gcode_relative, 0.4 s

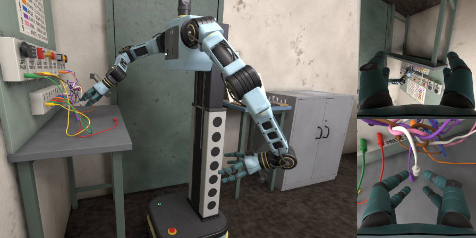R 520 -178 925, 74 -13 -66, -29 -95 -14, 25, tips 18 -21 131, 19 20 131, -19 21 131, -19 -21 131. L 3 365 724, 64 -67 -39, 68 72 -12, 112, tips 19 66 131, 19 -66 131, -19 -66 131, -19 66 131. Base. Camera 467 991 1101, -36 -90 -24, -93 37 2

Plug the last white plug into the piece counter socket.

T1 G91 G1 X4.2 Y-2.0 Z0.3 A0.0 B0.0 C0.0 S22.8
T1 M100 (thumb) 0.0 6.1 -0.1
T1 M100 (index) 0.0 -4.6 -0.1
T1 M100 (middle) 0.0 -5.8 -0.3
T1 M100 (ring) 0.0 6.0 0.1
